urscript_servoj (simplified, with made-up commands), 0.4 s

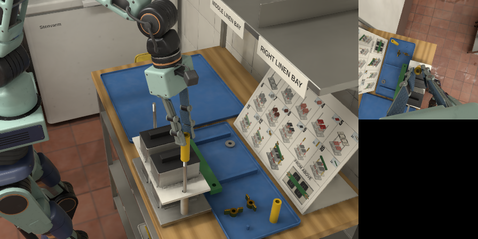R joints 45 19 -2 92 -4 54 15, 396 -422 301, 12 -23 -97, -87 -49 1, 21. Torso joints 421. Base. Camera 102 -1122 970, 29 72 -64, 93 -37 0
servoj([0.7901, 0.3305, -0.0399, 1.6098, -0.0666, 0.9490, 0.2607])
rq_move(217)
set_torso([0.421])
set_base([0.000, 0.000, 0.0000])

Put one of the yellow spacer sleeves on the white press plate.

servoj([0.7873, 0.3365, -0.0410, 1.6265, -0.0675, 0.9263, 0.2643])
rq_move(231)
set_base([0.000, 0.000, -0.0001])
